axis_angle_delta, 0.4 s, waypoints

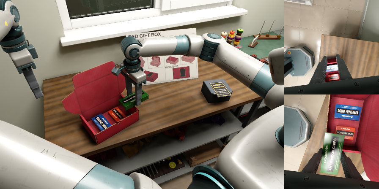R 611 29 129, -1 0 -100, 100 7 -1, 57. L 653 385 312, 0 0 -100, 100 9 0, 30. Base. Camera 30 357 751, 63 -40 -67, -54 -84 0

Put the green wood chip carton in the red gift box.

right position: 3.0 11.6 -1.6; rotation: 0.09 -0.41 0.91 1.5; gripper: 5.5
left position: 0.0 0.0 0.0; rotation: -0.14 -0.02 -0.99 0.7
base: 0.0 0.0 0.0
